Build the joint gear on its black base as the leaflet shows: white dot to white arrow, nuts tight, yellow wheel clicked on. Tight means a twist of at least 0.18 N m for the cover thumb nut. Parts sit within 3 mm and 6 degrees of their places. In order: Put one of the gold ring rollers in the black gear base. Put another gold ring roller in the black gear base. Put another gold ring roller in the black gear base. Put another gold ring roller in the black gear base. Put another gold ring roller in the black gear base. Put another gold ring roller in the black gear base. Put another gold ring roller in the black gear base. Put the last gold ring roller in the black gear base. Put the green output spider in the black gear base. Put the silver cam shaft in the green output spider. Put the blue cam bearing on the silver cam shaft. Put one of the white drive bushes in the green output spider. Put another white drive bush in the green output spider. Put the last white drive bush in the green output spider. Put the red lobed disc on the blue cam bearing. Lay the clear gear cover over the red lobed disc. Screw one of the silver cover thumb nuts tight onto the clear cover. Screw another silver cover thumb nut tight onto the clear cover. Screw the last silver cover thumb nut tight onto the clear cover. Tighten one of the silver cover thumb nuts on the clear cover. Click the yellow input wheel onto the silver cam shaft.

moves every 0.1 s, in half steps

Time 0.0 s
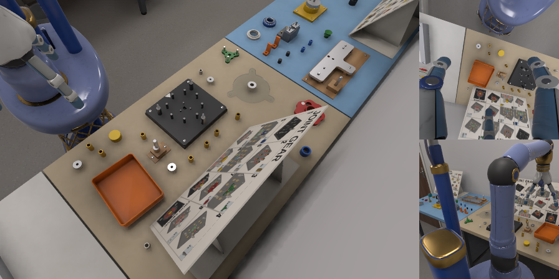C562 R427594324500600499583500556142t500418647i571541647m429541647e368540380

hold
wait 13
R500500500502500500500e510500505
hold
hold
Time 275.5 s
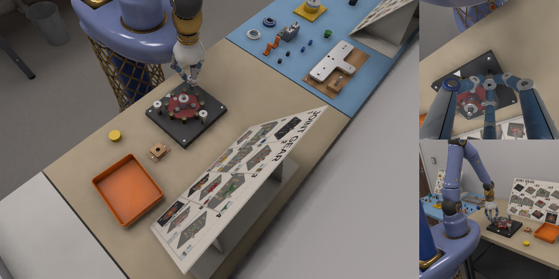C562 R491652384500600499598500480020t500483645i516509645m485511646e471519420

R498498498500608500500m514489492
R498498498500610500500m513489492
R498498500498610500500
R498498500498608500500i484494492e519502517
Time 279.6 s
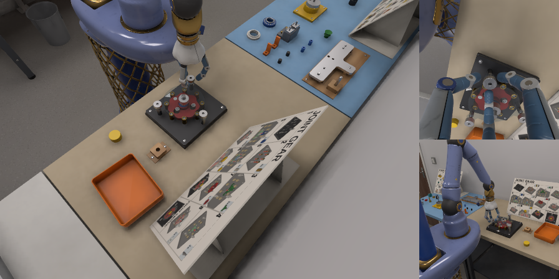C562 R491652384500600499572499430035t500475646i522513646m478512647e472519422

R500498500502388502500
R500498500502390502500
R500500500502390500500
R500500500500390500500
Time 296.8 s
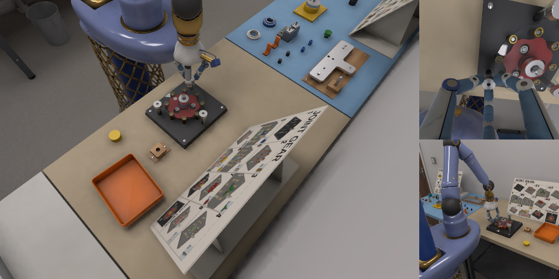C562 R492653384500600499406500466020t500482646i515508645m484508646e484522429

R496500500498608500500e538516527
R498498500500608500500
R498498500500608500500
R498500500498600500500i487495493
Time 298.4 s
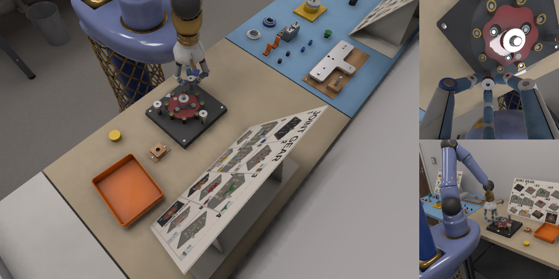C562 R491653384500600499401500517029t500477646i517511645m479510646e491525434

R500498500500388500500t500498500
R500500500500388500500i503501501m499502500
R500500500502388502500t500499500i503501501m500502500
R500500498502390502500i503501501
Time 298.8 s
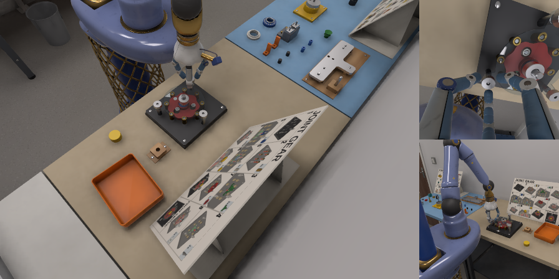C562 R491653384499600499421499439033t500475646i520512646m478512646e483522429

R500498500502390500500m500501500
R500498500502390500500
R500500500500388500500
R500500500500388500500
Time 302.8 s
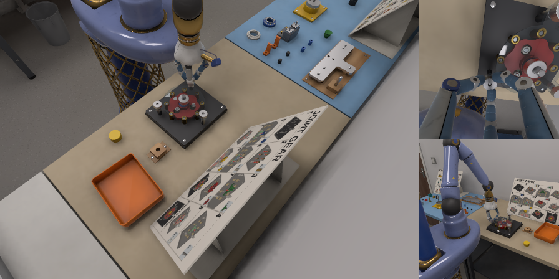C562 R492653385500600498411499455019t500483645i518505645m488512645e485522430

Ri461490472m527473474
hold
Ri460491472m526472474
R498496500500502500500
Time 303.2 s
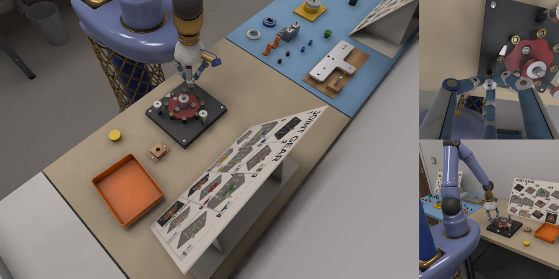C562 R492653385500600498411499454018t500483645i517506645m487511645e485522430

hold
hold
R498496500500538500500
R498496500500570500500t501525484i460491472m527472473
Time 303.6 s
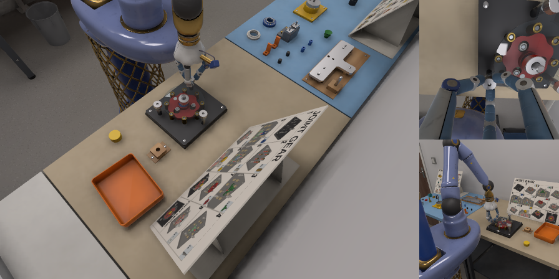C562 R492653385500600499405499470019t500483645i517506645m487511645e485523430

R498496500500556500500
hold
R498496500500506500500t501526484i460493471m526471472
hold
Rt501520489i467492479m524478479
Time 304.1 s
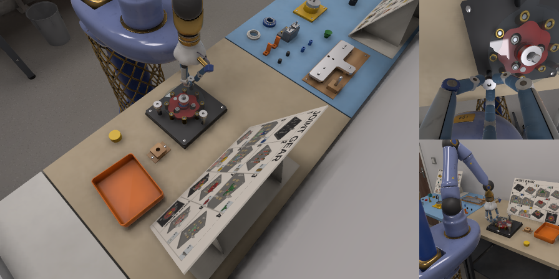C562 R492653384499600499401499486019t500483645i516506645m486511645e487524431

R498498502500494500500t500507497i489497495m508491495
R498498502500488500500t500499500i501500500m500500501
R498496502500484500500t500499500i501501500m499500500
R498498500500482500500t500499500i500501500m498501500
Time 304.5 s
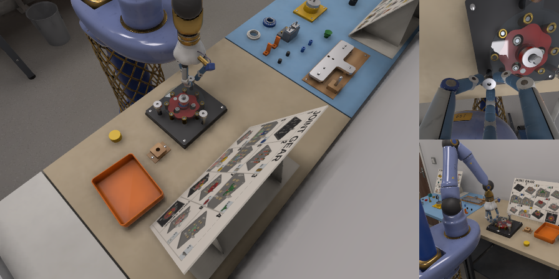C562 R492653385500600498402499480022t500481646i519506646m486512646e486523431

R500500500500484500500t500499499i500502499m498501499
R500500500500486500500t500496500i503504500m495502500
Rt500494500i504506500m494502500
Rt500495501i504505501m494501501
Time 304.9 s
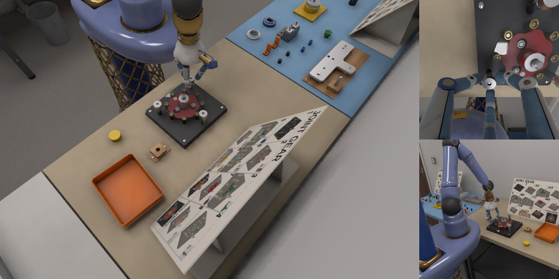C562 R492653385500600498405499469031t500476645i521510646m481513646e485523431

Ri502503501
Rt500499501
hold
Ri500501500m499500500
R500488500500496500500t500502499i497499499m502498499
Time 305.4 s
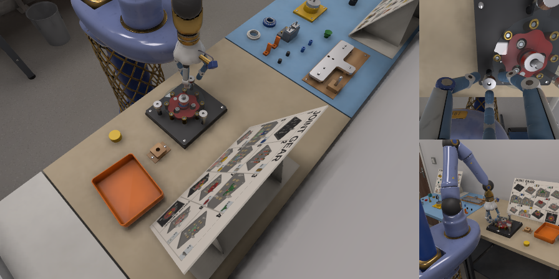C562 R492653385500600498405499469037t500473647i524513647m478514646e485523431

R500468500500494500500t500501500i499500500m500499500
R494454494500482500500
R483450481502462500500
R472458468502446502500
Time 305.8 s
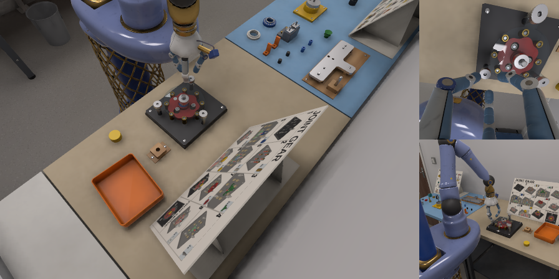C562 R490644383500600499411500455035t500474646i523513646m478513646e476519433

R465470462502440502500
R463482461500438502500
R465490458500438500500
R465496460502438500500
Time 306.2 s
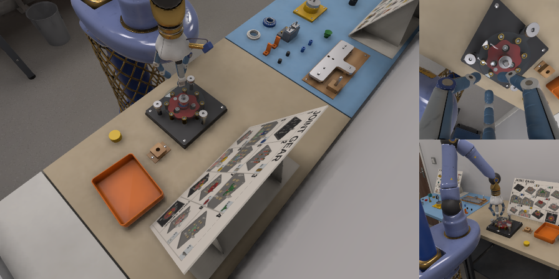C562 R481639373500600499444500417035t500474646i523513647m478513646e470517429

R465500460500436500500
R463502461500436500500
R463504459500436500500
R463510459500440500500
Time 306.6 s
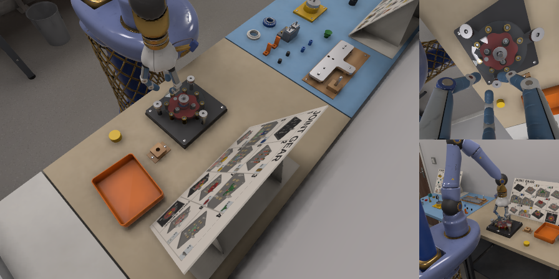C562 R473640365501600500488500401035t500474646i523513647m478513646e470519422

R463514461500442500500
R468518466500452500500
R476522474500464500500
R485520483500476500500
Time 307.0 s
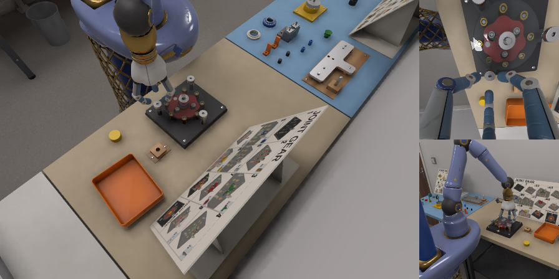C562 R467644358500600501520501402035t500474646i523513647m478513646e471521413

R493510492
hold
hold
hold
hold
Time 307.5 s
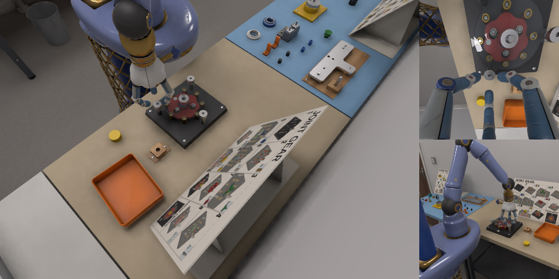C562 R467645358500600500522500402035t500474646i523513647m478513646e471522412

R502510502
R502520502
R502526502e517512487
R502524500
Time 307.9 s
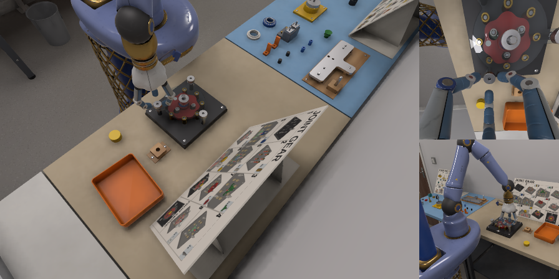C562 R467649358500600500522500402035t500474646i523513647m478513646e473524409

R502522500
R502520500
hold
hold
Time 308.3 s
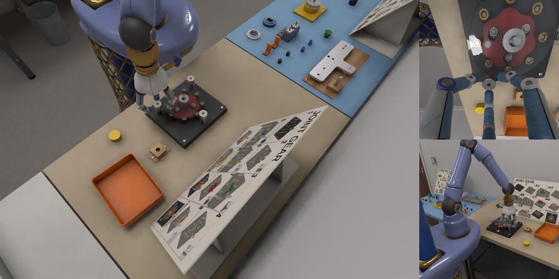C562 R468653358500600500522500402035t500474646i523513647m478513646e475526406

hold
hold
R500500500
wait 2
R500502500
hold
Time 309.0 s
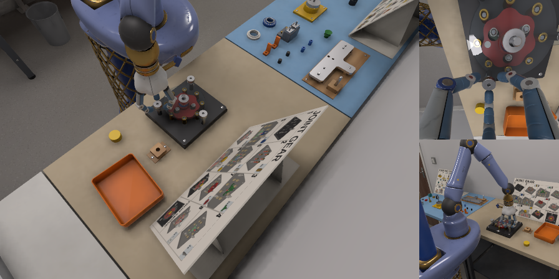C562 R468653358500600500522500402035t500474646i523513647m478513646e475526406

hold
hold
R500500500500502500500t500505500i495497500m504498500
R500500500500504500500t500511500i491495500m509495500
R500500502500506500500t500507497i491495496m509495496
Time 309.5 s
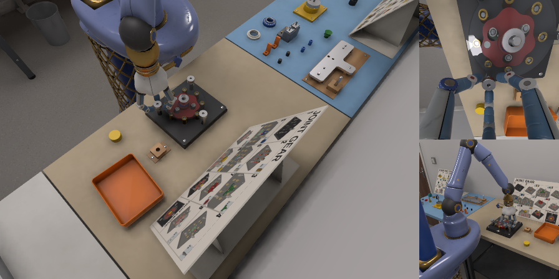C562 R468653358500600500521500402027t500479647i519511647m481511646e475526406

R500500502500508500500t500518491i478487487m522487487
R502500500500512500500t500526484i468482476m532481475
R502498500500518500500t500527483i467481473m534480472
R500496500498528500500i468481474
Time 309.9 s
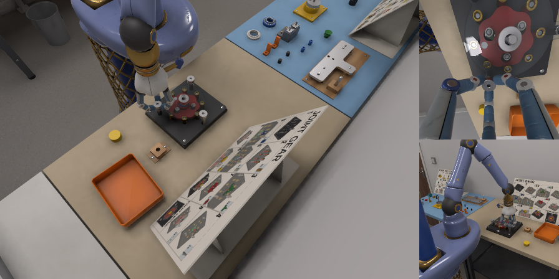C562 R468653358500600500514500401019t500483645i514508645m484509645e476526406

R500496500498534502500
R502496502500524502500i467483474m533479473
R502496500500510500500t500524486i469486478m528480477
Rt500526484i466485474m531477473
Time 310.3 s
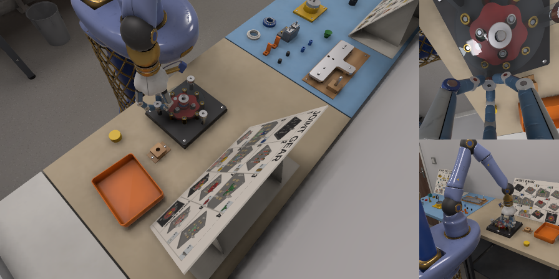C562 R468653358500600500495500400019t500483645i516506645m486511645e478526407

hold
R502496500500508500500m530476473
R502496500500546500500i466486474
R502496500500580500500
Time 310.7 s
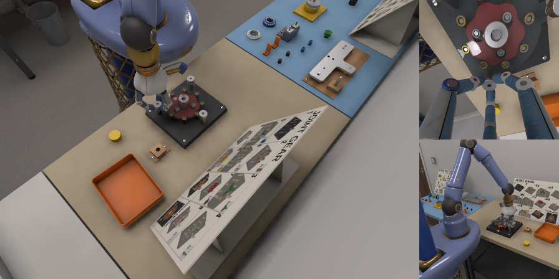C562 R468653358500600500482500402019t500483645i516505645m487512645e479527407

R502496500500564500500i464488474m529474473
R498496500500528500500i466491476m528470472
Rt500523486i468495479m524468475
R498496502t500524485i467496478m524467473
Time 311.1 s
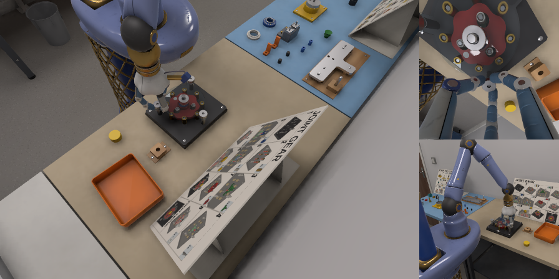C562 R468653358500600500454500411018t500484644i515501644m489515645e481528408

R498496502498506500500t500525484i465496477m526466471
R498496502498546500500m526465471
R498496502500582500500i465497477m524465472
R498496502500564500500t501526484i465499478m523463472
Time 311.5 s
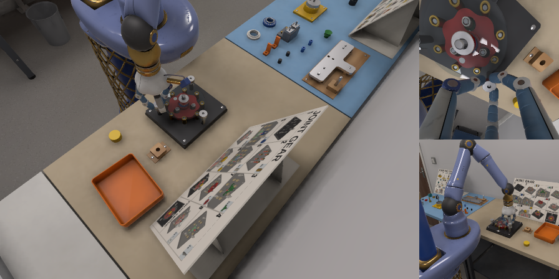C562 R469653357500600499430500428016t500485644i513499643m490517644e484529408

R494496504500526500500t501525484i467503480m522460471
Rt501525484i469506481m521458470
Rt501525484i469507482m520457470
R492496507500506500500t501525484i468508482m519456469
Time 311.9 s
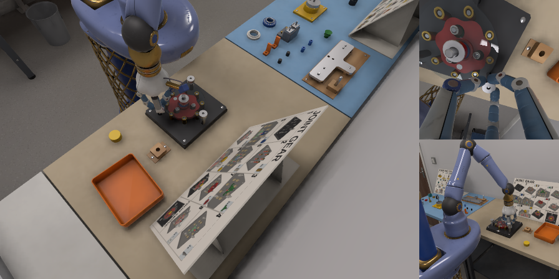C562 R469653357500600499423500436015t500485644i512498642m491518644e485529408

R492496507500528500500t501525483i468510482e514504505
R492496507500546500500t501525483i468511482
R492496507500536502500t501524484i467512482
Rt502523485i467513482
